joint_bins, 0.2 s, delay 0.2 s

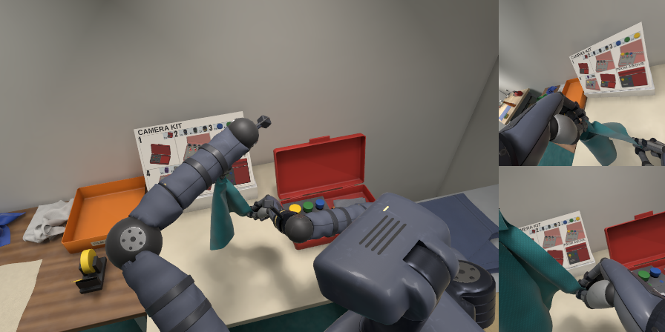R joints 67 23 -73 118 11 -90 133, 565 28 211, 51 60 -61, 80 -59 8, 0, tips 13 44 124, 21 52 126, 2 47 126, -13 47 122, -28 49 109. L joints 125 22 -97 86 83 -97 85, 580 96 386, 2 2 -100, -90 -44 -3, 0, tips 15 -47 121, 22 -58 126, 3 -55 125, -13 -52 122, -28 -53 109. Torso joints 647. Base. Camera -77 249 977, 72 -26 -64, -39 -92 -7

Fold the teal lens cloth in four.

133 130 130 133 139 123 117 0 128 128 128 128 128 128 128 128 128 128 128 128 128 128 128 126 141 134 139 129 138 109 0 128 128 128 128 128 128 128 128 128 128 128 128 128 128 128 128 128 128 128
